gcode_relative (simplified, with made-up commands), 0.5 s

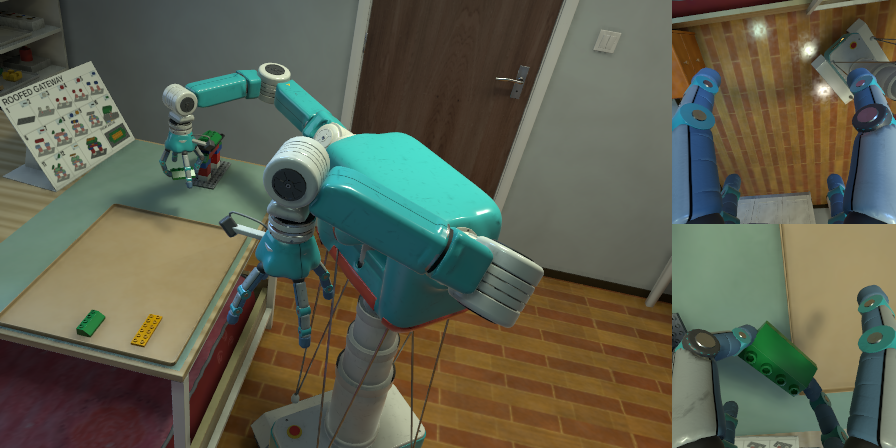R 386 -525 927, 0 0 -100, 100 2 0, 57, tips 0 -38 123, 80 0 120, 0 32 122, -76 0 121. L 451 314 1180, 0 0 -100, 1 -100 0, 126, tips 0 73 123, 73 0 123, 0 -73 123, -73 0 123. Base. Camera 709 817 1702, -45 -70 -55, -88 46 14

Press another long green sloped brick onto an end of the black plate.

T1 G91 G1 X-68.6 Y-122.5 Z18.5 A-0.1 B0.1 C-19.9 S41.7
T1 M100 (index) -5.3 0.0 3.0
